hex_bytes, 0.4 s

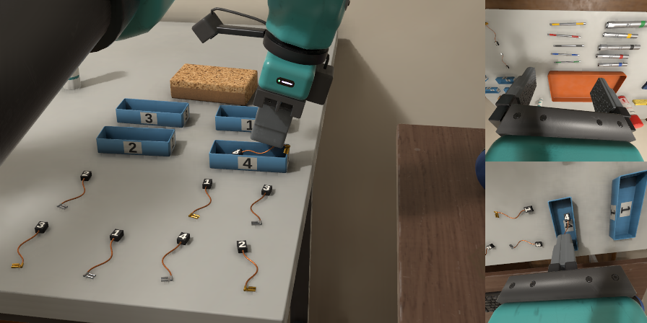R 23 388 756, -26 97 5, 15 -1 99, 0. L -477 187 665, 0 100 0, -94 0 34, 94. Camera 432, -1 49 87, 100 2 0

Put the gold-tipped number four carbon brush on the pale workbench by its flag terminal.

7F17FF838800800800FFF800800800800800800000
